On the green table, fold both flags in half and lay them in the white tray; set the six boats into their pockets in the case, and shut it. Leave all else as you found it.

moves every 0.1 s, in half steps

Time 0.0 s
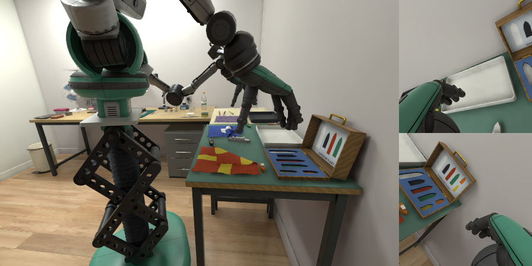C517 R532530348500600500597500523096t515488623i521606624m504606625r487607622l472604602e445427336 L549534465501600500403501477096t515512623i521394624m504394625r487393622l472396602e463525504

hold
R499500502
R503502508502498501500
R506506516506498501500
R512512527511496500500
R515516540513496499500
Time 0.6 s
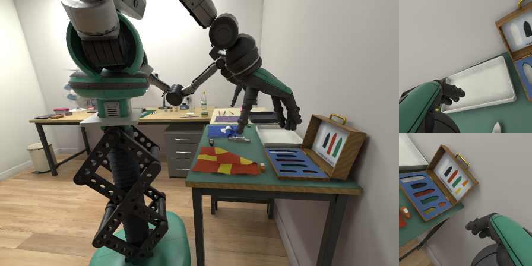C517 R533531351500600504597499525096t515488623i521606624m504606625r487607622l472604602e447429334 L549535465501600500403501477096t515512623i521394624m504394625r487393622l472396602e463525504

R520518550518494499500e524530480
R524520561523494497500e526538474
R527520568528494497500e527550468
R528518576532496497500e526560466
R529514578537498496500e524568465
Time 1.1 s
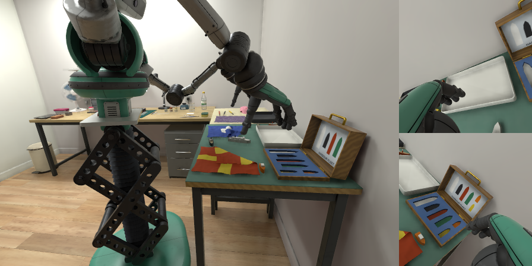C517 R540536368501597525595492529096t515488623i521606624m504606625r487607622l472604602e454440328 L549535465501600500403501477096t515512623i521394624m504394625r487393622l472396602e463525504

R531510579541500496500e521582461
R535504574544502495500e519590462
R538498567547506492500e512600464
R542492553550512491500e507604470
R545486537552518492500e495614472
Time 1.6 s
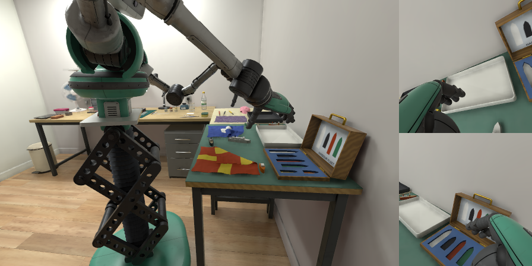C517 R549536387507579560595477519096t515488623i521606624m504606625r487607622l472604602e458462319 L549535465501600500403501477096t515512623i521394624m504394625r487393622l472396602e463525504

R547484518553524493500e486618477
R546476499552528490500e474618484
R543472486549532489500e466620492
R542460479531532483500e461608498
R533472471501530487500
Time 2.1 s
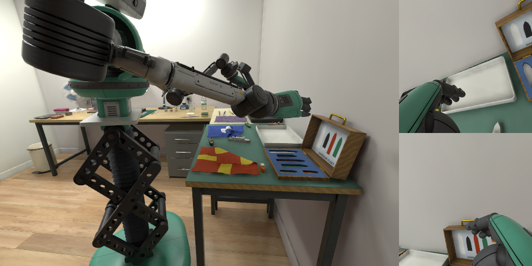C517 R562528386532547582593466484096t515488623i521606624m504606625r487607622l472604602e452490316 L549534465501600500403501477096t515512623i521394624m504394625r487393622l472396602e463525504

R523482468471522496500e466572507
R509494465453516503500e473552508
R493502462446508509500e475540507
R481506453444504513500e477538507
R470506448447498516500e478538510
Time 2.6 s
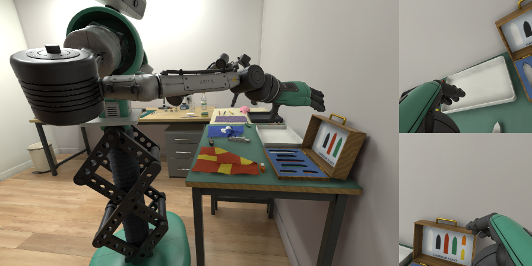C517 R563527375539574555592463485096t515488623i521606624m504606625r487607622l472604602e445504318 L549535465501600500403501477096t515512623i521394624m504394625r487393622l472396602e463526504

R462506448451494518500e479532508
R453504449454490519500e481526509
R448504449458488521500e482522507
R444502449463486521500e482520507
R442504453467486520500e484518506
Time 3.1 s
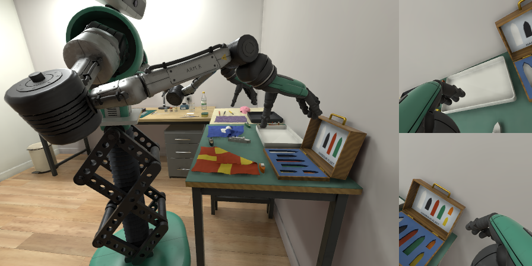C517 R551529360522595524597477504096t515488623i521606624m504606625r487607622l472604602e439512320 L549535465501600500403501477096t515512623i521394624m504394625r487393622l472396602e463525504

R444502458470486519500e486516507
R447500461474486519500e489514506
R451498468479486517500e489510504
R456500472483488514500e491508505
R464498478486490511500e494506504
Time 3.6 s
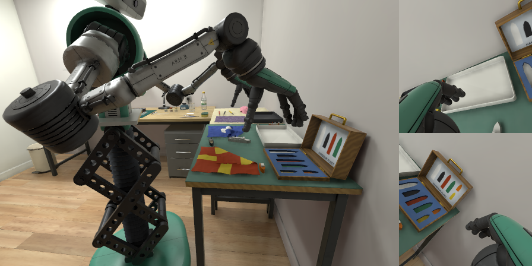C517 R536530350505600505598494519096t515488623i521606624m504606625r487607622l472604602e435516322 L549535465501600500403501477096t515512623i521394624m504394625r487393622l472396602e463526504

R472498483490492509500e497504503
R482500490492494508500e499504502
R492500494
hold
R500500500
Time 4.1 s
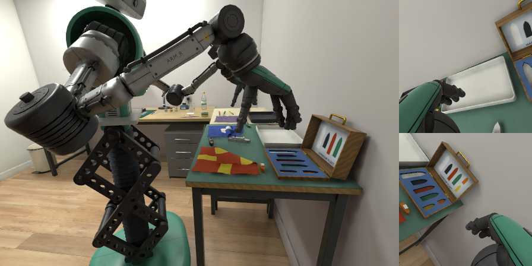C517 R532530347500600500597500523096t515488623i521606624m504606625r487607622l472604602e435517322 L549535465501600500403501477096t515512623i521394624m504394625r487393622l472396602e463525504

hold
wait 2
Li501500500r500507501l500501501
Li502500500m501500500r500533498l502518507
Lm502500500r502562474l505549500
Li502500500r502556453l507563474
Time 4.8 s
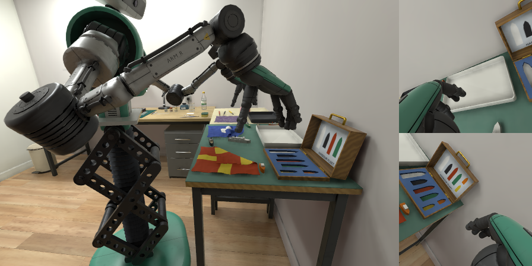C517 R532530348500600500597500523096t515488623i521606624m504606625r487607622l472604602e435517322 L549535465501600500403501477096t515512623i523395624m505394625r487443610l474430608e463525504

Lr503533451l505545455
Lr502508471l503518458
Ll500501479
Ll501500496
Lr500499496l501499497
Ri501500500r500494501l500499500
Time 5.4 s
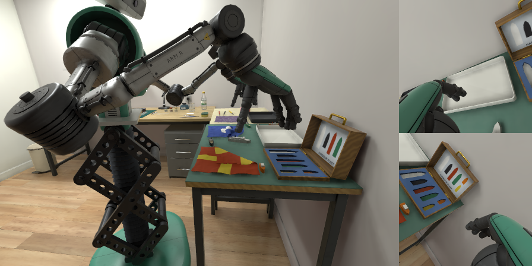C517 R532530348500600500597500523096t515488623i521606624m504606625r487607622l472604602e435517322 L549535465501600500403501477096t515512623i524395624m506394625r490460569l479462562e463525504

Ri502500500m501500500r500467498l502482507 Lr500500498l500500498
Rm502500500r502438474l505451500 Lr500500499l500500499
Ri502500500r502444453l507437475
Rr503467451l505454453
Rr502492471l503482460
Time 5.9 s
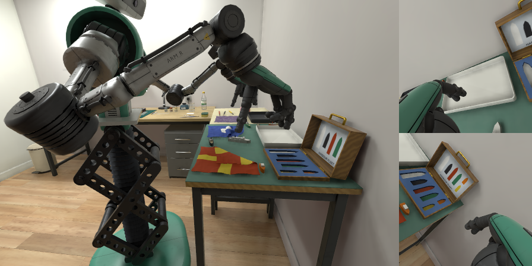C517 R532530348500600500597500523096t515488623i524605624m506606625r490541580l478539582e435517322 L549535465501600500403501477096t515512623i524395624m506394625r490460566l479461559e463525504

Rl500499479
Rl501500496
R497502512t500505501i500492501m500495500r500501496l501501496 L498500505500502500500t500495501i500508501m500505500
R496506535t500510501i500486501m500489500 L494504519500504500500t500490501i500514501m500511500e495498531
R492512562500502500500t500511501i500486501m500488500l500501498 L489510535500508500500t500489501i500514501m500512500e489496554
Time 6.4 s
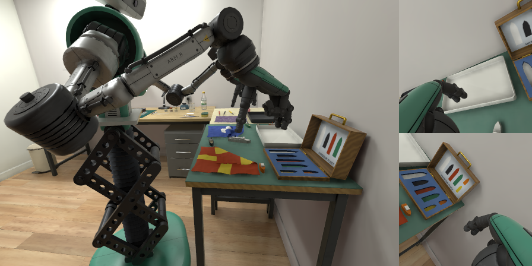C517 R532531350500600500597500523092t515492624i524597626m506602625r490540567l479539560e435517322 L549535466501600500402501479092t515508624i524403626m506399625r490460566l479461559e462525506

R491516586500504500500t500513500i500489500m500488500 L487514549500510500500t500487500i500511500m500512500e481498564
R488518602t500507500i500496500m500490500 L485516555500512500500t500493500i500504500m500505500e472506558
R488520608501504498500t500506500i500497500m500495500 L483518558500514500500t500494500i500503500m500505500
R489520609501504498500t500503500i500499500m501500500e542470488 L483520558500514500500t500496500m500501500
R489520609501504498500t500510500i500496500m500498500r500500498l500500499 L483520558500514500500t500490500i500504500m500505500r500500498l500500499
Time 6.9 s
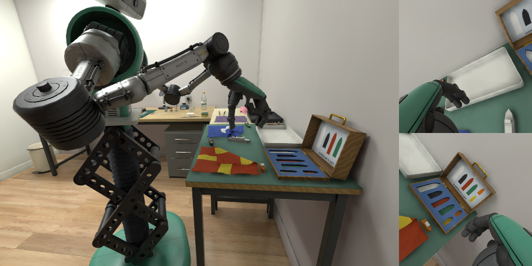C517 R529536376500600500598500520068t515505624i524587626m506589625r490540567l479539560e442513321 L545539480501600500401501489068t515495624i524413626m506410625r490460566l479461559e455527520

R489522609500504500500t500502500i500501500m500499500r500500499l501500500 L483518558500514500500t500498500i500501500m501503500r500500499l500500501
R488522608501504498500t500507500i500497500m500495500r500500498l500500499e576498520 L482518560500514500500t500493500i500503500m500505500l500500499
R488522606501504498500t500497500i500501500m500499500r500500501l500500501e572552551 L482518560499514502500t500504500i500499500m500501500r500500501l500500501
R490520613503504499500 L483520558499514502500t500503500
R490520613 L485516559498514499500i500498500m500499500
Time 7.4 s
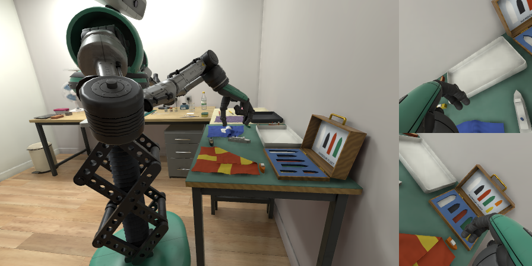C517 R527541404501600500599499516062t515509624i524586626m506586625r490540566l479539560e460517329 L541544495501600500400501502062t515491624i524414626m506414625r490460566l479461560e446529531

R488520613500502500500 L483520558498514499500
R488520613501504498500 L482518560500514500500
R488520613501504498500 L482518560500514500500
R489522611 L482518560500514500500
R489522609500504500500 L483520558500514500500
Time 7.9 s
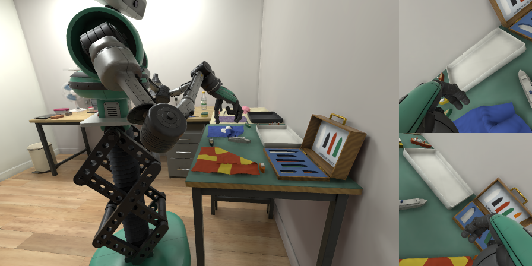C517 R524547433501600500599499513064t515507624i524586626m506587625r490540566l479539560e473532355 L537549510501600500401501515064t515493624i524413626m506414625r490460566l479461560e436528540

R489522609501504498500 L483518558500514500500
R487520610501504498500e523514597 L483518558500514500500
R487520610e518506598 L481518557500514500500
R489522611501504498500e512504597 L483518558500514500500
R489522611e505500598 L483518558500514500500
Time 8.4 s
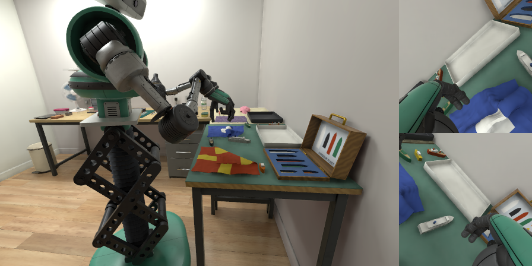C517 R522553462501600500600499510064t515507624i524586626m506587625r490540566l479539560e479536381 L532554525501600500404501528064t515493624i524413626m506414625r490460566l479461560e428525546

R489522609503504499500e501496597 L482518560500514500500
R490520607503504499500 L483518558500514500500
R491520605 L482518556500512500500
R491518596501502498500e506470581 L485516550500512500500
R491516579501504498500e519458561 L488512543500510500500
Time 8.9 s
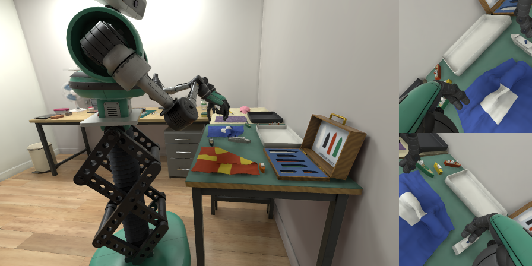C517 R519558490502600500600498507064t515507624i524586626m506587625r490540566l479539560e479532406 L528559540501600500408502539064t515493624i524413626m506414625r490460566l479461560e424523550

R496512553e520462539 L492508529500508500500
R500506524e510480517 L496504514
R500502504
hold
hold
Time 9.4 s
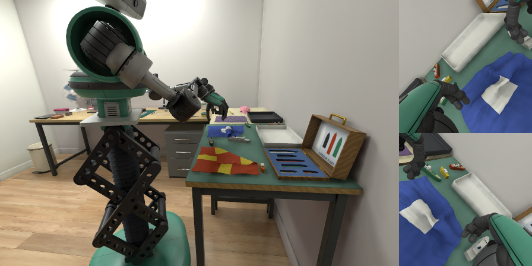C517 R518560497502600500600498506064t515507624i524586626m506587625r490540566l479539560e482527411 L527560544501600499409502542064t515493624i524413626m506414625r490460566l479461560e423522550

hold
R520510498499500506500e512488497
R544520493499502513500e525474498
R568530490499504517500e533462499
R575538489500504520500e533456504 L501500498
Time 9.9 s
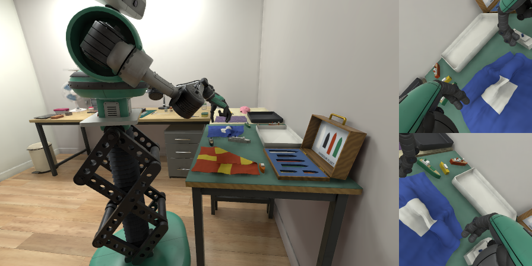C517 R526564496495600500600505504064t515507624i524586626m506587625r490540566l479539560e486522411 L527560544501600500409502542064t515493624i524413626m506414625r490460566l479461560e423522550

R570542489500504520500e529456508
R556544492500502515500e521462511
R535544496500502509500e512474512
R519540497500502504500e505484509
R507534499e501492507
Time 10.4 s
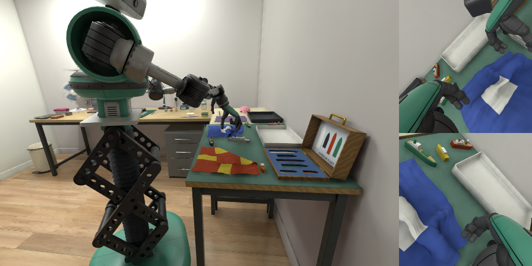C517 R537575494483598500598517502064t515507624i524586626m506587625r490540566l479539560e490514414 L527560543501600499409501542064t515493624i524413626m506414625r490460566l479461560e423522550

R503526499e500496504
R500520500e501498503
R500516500e501496503
R498512499e502496501
R500508500e502494501
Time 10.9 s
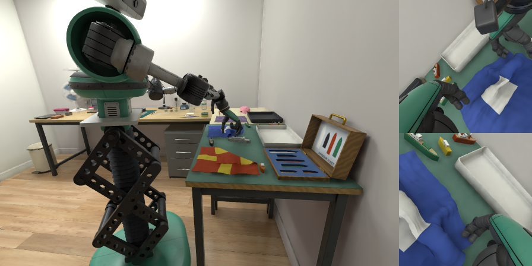C517 R538580494483598500598517502064t515507624i524586626m506587625r490540566l479539560e490513415 L527560543501600500409502542064t515493624i524413626m506414625r490460566l479461560e423522550

hold
hold
hold
R500504500
R500508500e499496502
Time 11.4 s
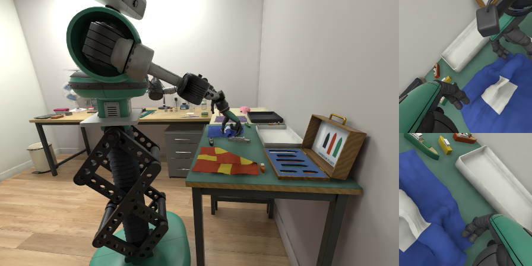C517 R538582494483598500598517502064t515507624i524586626m506587625r490540566l479539560e490513415 L527560543501600500409501542064t515493624i524413626m506414625r490460566l479461560e423522550

R498506499e502494501
hold
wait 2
R500502500
R500506500
hold
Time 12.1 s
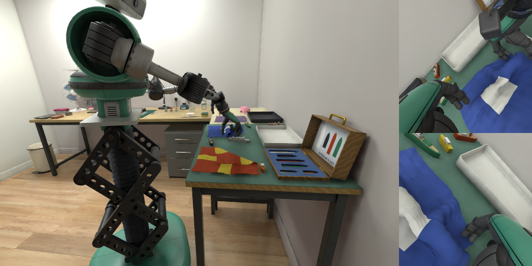C517 R538583494483598500598517502064t515507624i524586626m506587625r490540566l479539560e490512415 L527560543501600500409501542064t515493624i524413626m506414625r490460566l479461560e423522550

hold
R510502498
R519502497
R528502495i500502500
R535502496
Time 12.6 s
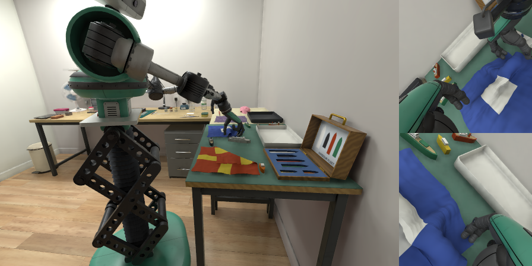C517 R541583493483598500598517502062t515507624i524584626m506586625r490540566l479539560e490511416 L527560543501600500409502542064t515493624i524413626m506414625r490460566l479461560e423522550

R540502493i500505499m501502500
R543502492
R542502494i500506499
R541498496i500505500
R535490496
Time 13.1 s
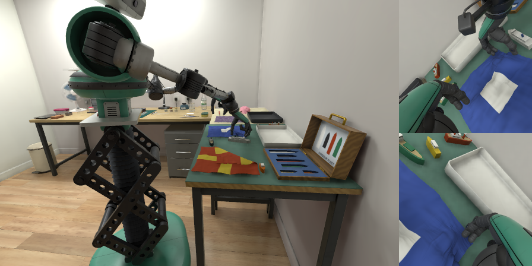C517 R552583492483598500598517502065t515507624i524588625m507587625r490540566l479539560e488508423 L527560543501600500409502542064t515493624i524413626m506414625r490460566l479461560e423522550

R528480497m499503501
R513466499501498498500i500499500m499500500 L502500501
R499456502i500497500 L504500500500498500500
R479450504501494494500e539488445 L513502501500494500500
R456450507500490489500m500499500e541486435 L521504503500492500500
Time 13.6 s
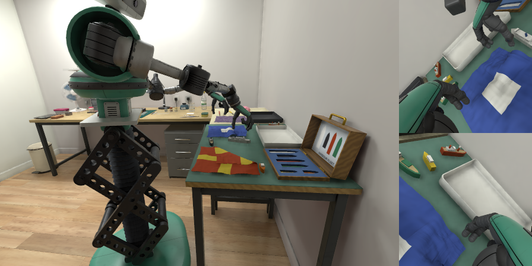C517 R552573493486599500599514505065t515507624i524587625m506587625r490540566l479539560e492505419 L529561544501600499408502540064t515493624i524413626m506414625r490460566l479461560e424522550

R434454506501484483500e537494431 L531508505500488500500
R423454512502482481500e523504442 L536508507500486500500
R425460513502482481500 L534508506501486498500
R439470510502486486500 L528506506501488498500
R464482506501490492500 L516502503
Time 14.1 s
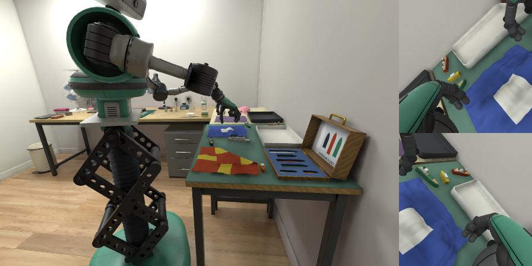C517 R536563495502600501598498518065t515507624i524587625m506587625r490540566l479539560e498505406 L537563545502600499404502529064t515493624i524413626m506414625r490460566l479461560e431523547

hold
hold
L500500500
R499502502 L500502500
R499512502500502500500 L502514501
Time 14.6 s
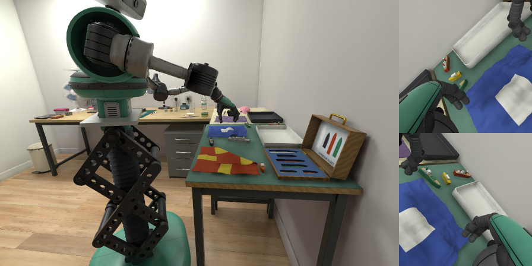C517 R535563496502600501598498519065t515507624i524587625m506587625r490540566l479539560e498505406 L538563545502600499404502529064t515493624i524413626m506414625r490460566l479461560e431523546

R501528503 L504528502
R504544502500502500500 L505544502500502500500
R504554502500502500500 L505552502
R504556502 L505556502500502500500
R501556503500502500500 L506554501500502500500
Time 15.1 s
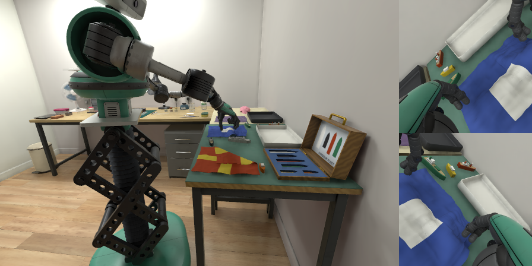C517 R536575496501600500598498518065t515507624i524587625m506587625r490540566l479539560e495510408 L539575546502600499405502531064t515493624i524413626m506414625r490460566l479461560e433526543

R501548503 L506546501
R502540501500502500500e487510514 L504538500500502500500
R502528501e492504509 L502528501
R500522500 L500522500
R498516499 L499516502
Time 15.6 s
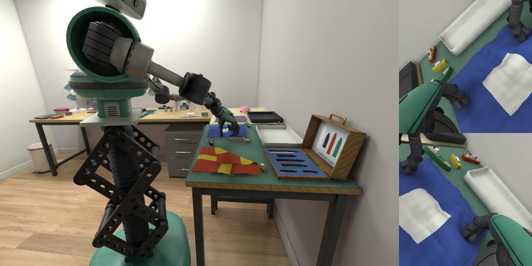C517 R536584497501600500599499516065t515507624i524587625m506587625r490540566l479539560e492513411 L540584546502600499405502532065t515493624i524413626m506414625r490460566l479461560e436527540

R500510500 L500510500
R500506500 L500508500
Lm500499500
Rt500499500
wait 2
Rt500503500i500496500m500497500 L497506501t499496500i500502500m500502500
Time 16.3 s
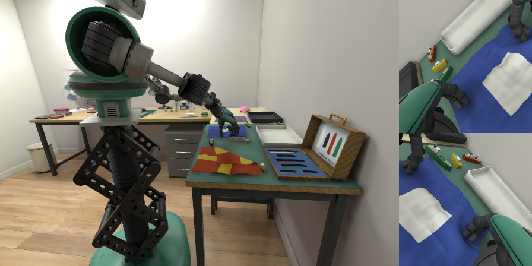C517 R536584497501600500599499517064t515507624i524587625m506587625r490540566l479539560e491513412 L540584546502600499405502532065t515494624i524413626m506414625r490460566l479461560e436527540

R500504500t500505500i500494500m500495500 L497504501t500494500i500504500m500505500
Ri500494500
Rt501506500i500494500m500495500 L500504500t500494500i500504500m500505500
Ri500495500m500495500 Li500505500m500505500
R503502499i500495500m500495500 Lm500505500
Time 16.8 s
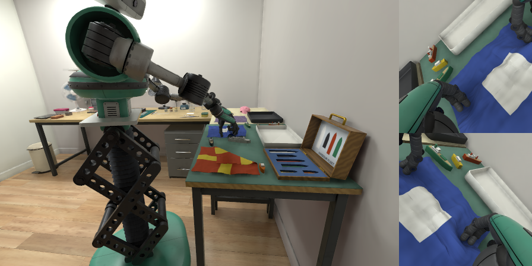C517 R536584497501600500599499517055t514509624i524578625m506580625r490540566l479539560e491513412 L540584546502600499405502532057t515491624i524419626m506419625r490460566l479461560e436528540

Ri500496500m500495500 Lt500494500i500505500m500505500
Rt501506500i500496500m500495500 Li500505500m500505500
Ri500496500m500495500 Li500505500m500505500
Ri500496500m500495500 Lt500495500i500506500m500505500
Rt501506501i500496501m500495500 Lt500495500i500506500m500505500
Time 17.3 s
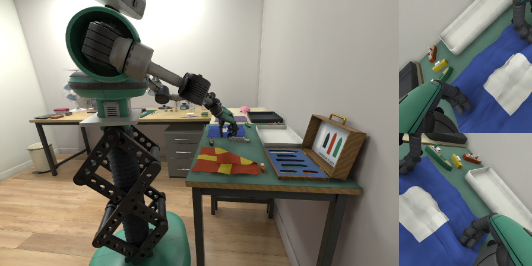C517 R536584497501600500599499517047t514510624i524572625m506573626r490540566l479539560e492513412 L540584546502600499405502532048t515488624i524426626m506424625r490460566l479461560e436528540

Ri500496501m500495500 Lt500495500i500506500m500505500
Rt501502500i500496500m500495500 Lt500494500i500507500m500505500
R503504499i500493500m500495500 Li500507500m500506500
Ri500493500m500495500 Lt500494500i500508499m500506500
Ri500494500m500494500 Lt500495500i500509499m500506500
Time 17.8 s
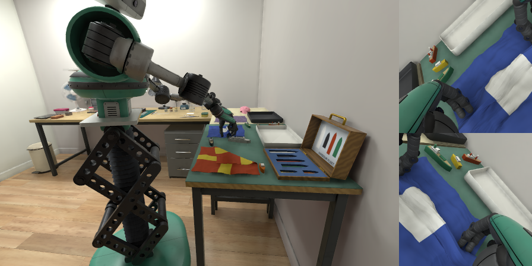C517 R536584497501600500599499517041t515510624i524566626m506566626r490540566l479539560e492513412 L540584546502600499405502532036t515484624i524433626m506432626r490460566l479461560e436528540

Ri500492499m500494500 Lt500495500i499509499m500506500
Ri500491499m500494500 Lt500494500i499506500m500506500
R498504499500500500500i500497499m500494500 Lt500494500i500506500m500506500
Rm500494499 Lt500493500i500506500m500506500
Rm500494499 Lt500492499i500506499m500507499
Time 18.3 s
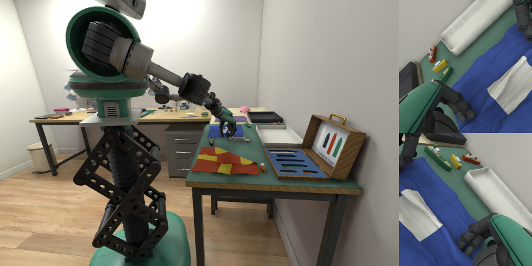C517 R536584497502600501599498517033t515511624i524561625m506557625r490540566l479539560e492513412 L540583546502600499405502532025t515480625i524443626m506439626r490460566l479461560e436527540

Rm500494500 Lt500492499i500507499m500507499
Lt500494499m500507499
Rm500495500 Lt500497500i500505500m500505500
Rm500494499 Li500504500m500505500
Li499505499m500505500
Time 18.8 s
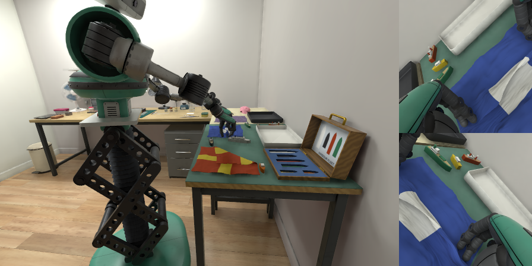C517 R536584497502600501599498517030t515511624i524562625m506550626r490540566l479539560e492513412 L540583546502600499405502532016t515479625i524450625m506447626r490460566l479461560e436527540

R500504500t500513499i499496499m500497498r500500499l500500499 Lm500506500
Rt502528496i498489497m499492495r500500497l500500497 Lm500506499
Rt503540490i497483494m498487491l501500497 Lt501480496i498505498m499506496r500500499l500500499
Rt504539487i497484493m498485491r500500497 Lt503467490i496511495m498512492r500500497l500500497
Rt502525490i498487495m498487493r500500497l501501497 Lt504457483i494516492m498516489l501500497
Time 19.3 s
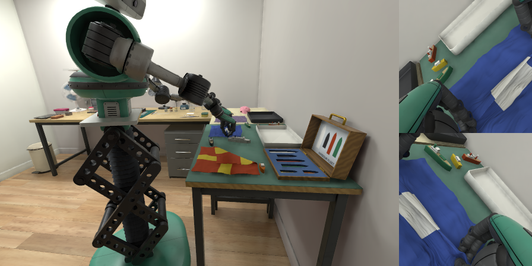C517 R536585497502600501599498517000t518535621i521550622m506543622r490540563l479539557e492513412 L540584546502600499405502532000t516464622i522456623m506457621r490460564l479461558e436528540

Lt503469486m498512493r500500497
Rt501523490r500500497 Lr500500497l501499497
Rt501526489i497487495r500500497l500500498 Lt504473487m499508496
Ri497486495l500500498 Lt504473487r500500497
Rt501527488i496486494r500501497l500500498 Lt504472487r500500497l500500498
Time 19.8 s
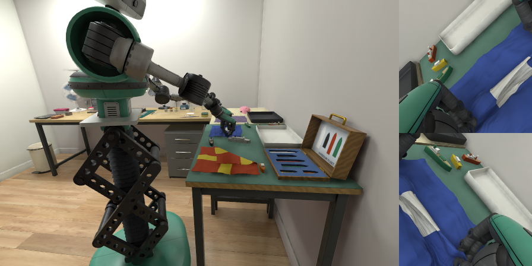C517 R536584497502600501599498517000t518535622i520549624m506542622r491540559l479540553e492513412 L540584546502600499405502532000t516461622i523456624m505462620r491460560l479460555e436528540

Rt501528487i496485493l500501498 Lt504472486l500500498
Ri499483493 Lr500499497l500500498
R500496500i496484493r499501499 L500494500t504472486l500499498
R500488500t500529487r499501499l500501499 L500488500r499499498
R503478499i496483492 L502478501r499499499
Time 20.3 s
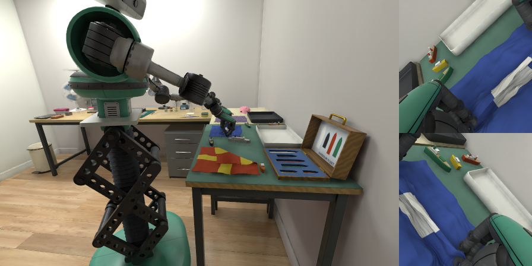C517 R536583497502600501599498517000t519536622i523548625m505540622r490542557l478542551e492513411 L540583546501600499405502532000t516458622i524454624m505464619r490459557l479459552e435527540

R500472500r500501499 L502470501l500499499
R500468500 L500466500r500498499
R500468500t500529486i495482491r500501499 L498468499
R500472500 L501472498
R500478500 L501478498
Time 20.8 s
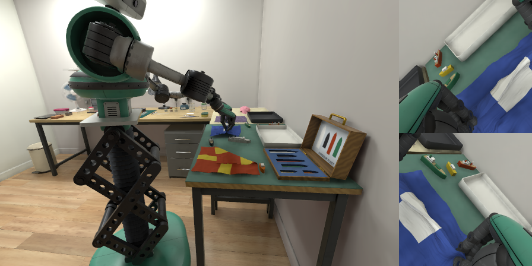C517 R536576497502600501599498517000t519536622i524548625m505540622r490543556l478542551e494510410 L540575546502600499405502532000t516458621i524454624m505465618r490457556l478458551e435526542

R500486500 L500486500
L500494500
Rt500530486
Li495512493m500500498
L500498500
R500486500 L500486500t503480490i496511494m500498499r499499498l500499499
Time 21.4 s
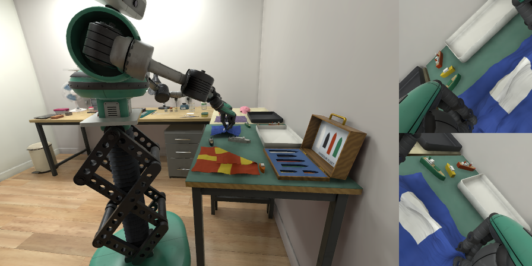C517 R536574497502600501599498517000t520536623i524548625m505540622r490543556l478542551e494510409 L540574546502600499405502532000t516456621i524452625m505463618r490457556l478458551e435525543

R500470500e510482498 L500470500t501490495i497508496m500496502l500499498
R500450500 L500450500t500499499i500505498m500493505r500499498
R500440500 L500438500t499507502i505503500m500489507r500499498l499499498
R498432499 L500430500t498508502i502501500r500500501l500501501
R500428500 L500428500r500501503l501502503
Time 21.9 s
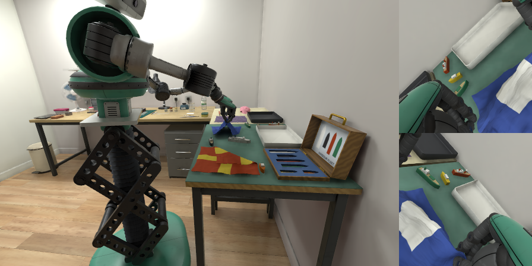C517 R536562497502600501599498517000t520536623i524548625m505540622r490543556l478542551e497505408 L540561546502600499405502532000t516459622i524449626m505456622r490456554l477457549e435522545

R500428500 L501428498r500502505l502502505
R500432500e512468499 L500432500t499499499i499502499m500499500r500502505l501502504
R501442498e510470498 L500440500t502484494i497508496m500507496
R500452500 L500452500t500504502i500498501m501498501r500501506l501502505
R500470500 L501470498t500503502r500501507l501501506
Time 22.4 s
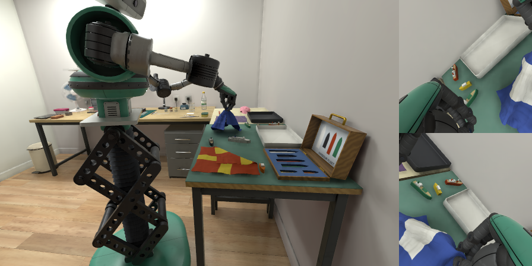C517 R536546497502600501599498517000t520536623i524548625m505540622r490543556l478542551e500498407 L540545546502600499405502532000t515460622i523451625m505453624r490459560l478460555e436518548

Lt500503502
L500498500t500498501
Li500501500
Lt500497501
Lt500496500i500501499
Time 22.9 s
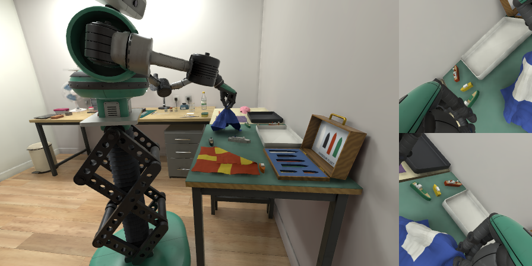C517 R536545497502600501599498517000t520536623i524548625m505540622r490543556l478542551e500497407 L540544546502600499405502532000t515461624i524449626m506449626r490460566l479461560e437517548

Lt501496499i499502499m500501499
Lt502484494i498508497m500508496r500500498l500500498
Lt504472486i496514493m499514491r500500497l500500497
Lt503479491i497511495m499510494r500500497l501500497
L498502499t502486494i497507497m499506496r500500498l501500498
